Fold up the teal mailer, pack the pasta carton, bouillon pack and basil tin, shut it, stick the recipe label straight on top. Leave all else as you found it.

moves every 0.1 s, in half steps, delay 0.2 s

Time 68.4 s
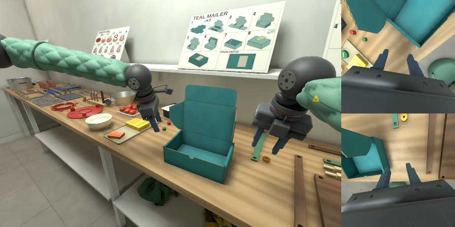C523 R565571341493596526585519450040e574552205 L478577392522595521474526407056e341500387

L455498532506584517500e477528509
L456500542505574519510
L454510566503544519500
L453522590501514518509
L451526604501498518500
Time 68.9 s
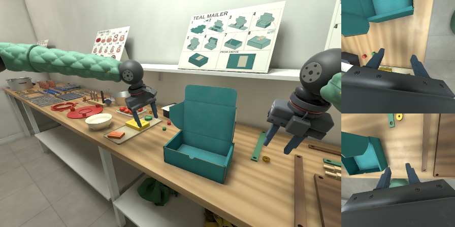C523 R567570339491596525584521451040e574552204 L467577403516598511418519447072e332504389

L450526610501494520510e526518504
L450526608501494520500e532520504
L450526608501494518508e536522505
L448528608501492518500
L451530606502486516500
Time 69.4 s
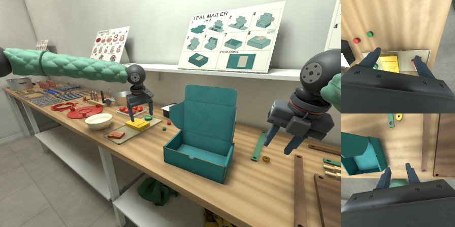C523 R567570339491596525584521451040e574552204 L454585432498599511417505444099e334508390

L454536601503466510500
L454546597501448506500
L472540559502460502500
L489526521502482500500
L498510500
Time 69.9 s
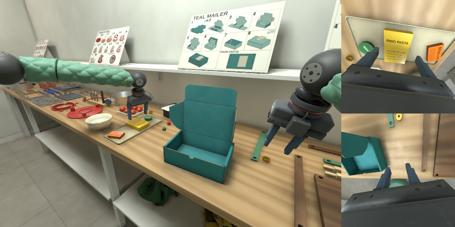C523 R567570339491596525584521451040e574552203 L443596456486599508437497423099e341516391

hold
hold
hold
hold
L496498499
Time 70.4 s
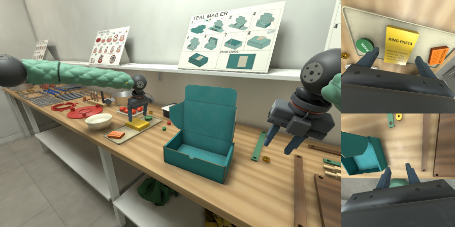C523 R567570339491596525584521451040e574552203 L443597456486599508438498421099e341517391

L494498499
L492498501
hold
hold
hold
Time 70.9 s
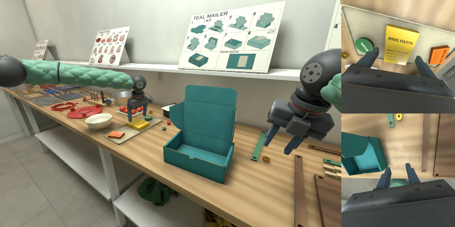C523 R567570339491596525584521451040e574552203 L443598457486599508438498421099e341517391

L492528501504500499500
L488556502506498499500e516534504
L490552503e520532503
L496528499
L498508498
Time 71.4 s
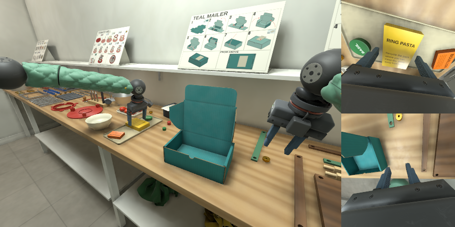C523 R567570339491596525584521451040e574552203 L441606457486598511439500421099e340520392

L496500497
hold
hold
L498498500500500500478
hold
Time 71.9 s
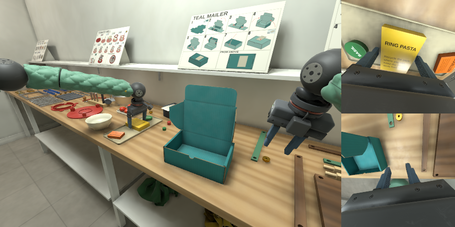C523 R567570339491596525584521451040e574552203 L441608457486598511439500421099e340521392

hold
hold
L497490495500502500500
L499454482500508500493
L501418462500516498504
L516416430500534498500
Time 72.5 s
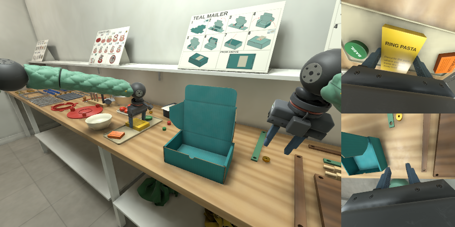C523 R567570339491596525584521451040e574552203 L441607457486598511438500422084e339519391

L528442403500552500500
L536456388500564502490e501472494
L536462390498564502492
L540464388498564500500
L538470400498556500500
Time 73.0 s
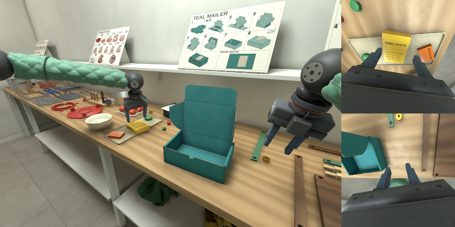C523 R567570339491596525584521451040e574552203 L448590435492598517411501454075e332507389

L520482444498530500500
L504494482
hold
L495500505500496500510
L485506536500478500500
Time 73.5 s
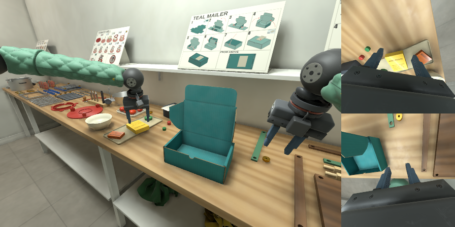C523 R567570339491596525585521451040e574552204 L454585419497598518401500483077e332506389

L474514569500458500510
L468520586498448500500
L467524590498446498500
L470534583495456495500
L474540571491466493500
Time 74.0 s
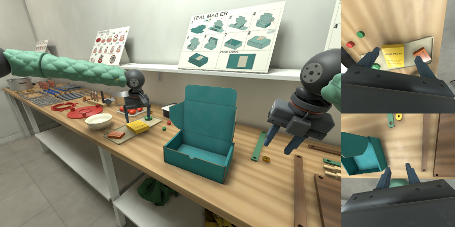C523 R567570339491596525584521451040e574552204 L449589434492599515411500454097e334510390

L482532544493482493500
L492516515496494497503
L498504500
hold
hold
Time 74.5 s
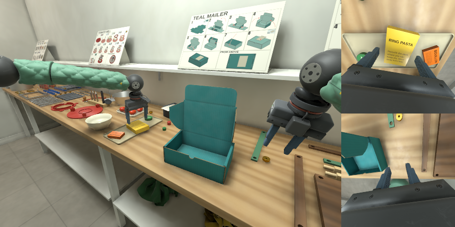C523 R567570339491596525584521451040e574552203 L445597446493600507423499436097e334517391

hold
hold
hold
hold
hold
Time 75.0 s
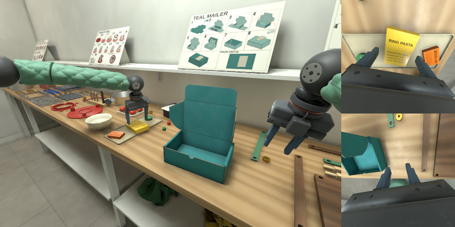C523 R567570339491596525584521451040e574552203 L445597446493599508423499436100e334517391

hold
hold
L498496498
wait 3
L494516503502500498500e518514503
L489534505
L490544503
L496540499
